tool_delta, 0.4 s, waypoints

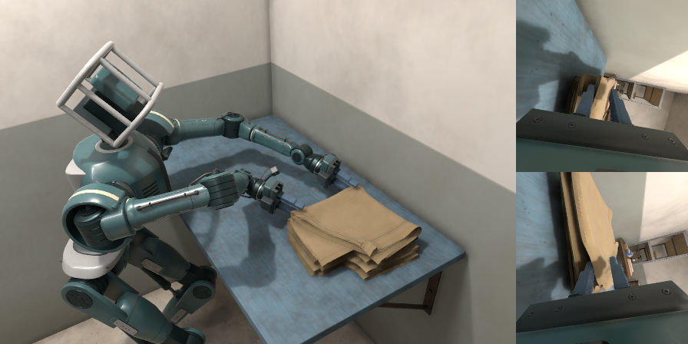R 82 838 1036, 85 24 -47, 14 -96 -24, 28. L 265 841 1142, 74 27 -61, 15 -96 -25, 28. Base. Camera 917, -3 56 83, 100 5 0

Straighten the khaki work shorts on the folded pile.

R505501493500500500500 L503501492500500500500 B500500500
